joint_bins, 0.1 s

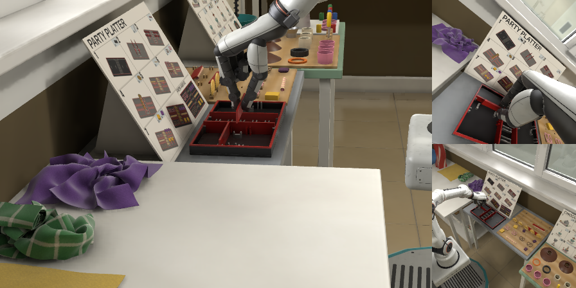R joints -31 -6 126 -53 36 55, 532 212 825, 6 -2 -100, 100 -1 6, 0, tips 21 52 177, 24 72 178, 9 64 89, -14 61 80, -31 59 72. Torso joints 307. Base. Camera 168 1582 1266, 27 -89 -35, -96 -28 -4

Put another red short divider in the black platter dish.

124 131 130 120 126 141 0 128 128 128 128 128 128 128 128 128 128 128 128 128 128 128 128 128 128 128
